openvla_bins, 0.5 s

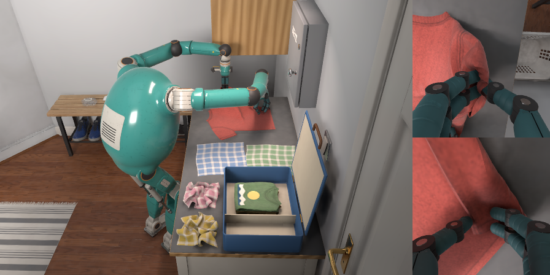R 325 -158 2157, 8 79 61, 79 -42 45, 23, tips 0 -20 146, 12 20 147, -12 20 147. L 114 -302 2194, 4 80 60, 7 -60 80, 0, tips 0 6 146, 12 -6 148, -12 -5 147. Base. Camera 1187, -4 -80 -59

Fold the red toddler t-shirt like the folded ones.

124 130 127 128 128 128 10 128 135 128 128 121 128 128 121 128 128 128 128 128 128 128 0 128 128 128 128 128 128 128 128 128 128 128 128
